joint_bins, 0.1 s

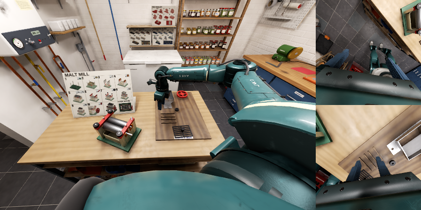R joints 86 55 -98 90 -93 79 1, 493 -314 121, 0 0 -100, 58 -81 0, 44. L joints 127 70 -94 128 120 -106 62, 298 272 368, 0 0 -100, 0 -100 0, 110. Torso joints 493. Base. Head -32 43. Camera 100 -44 566, 62 -39 -68, -53 -85 0

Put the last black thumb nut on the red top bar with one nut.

125 135 128 122 128 125 95 103 128 128 128 128 128 128 128 255 128 128 128 128 128 128
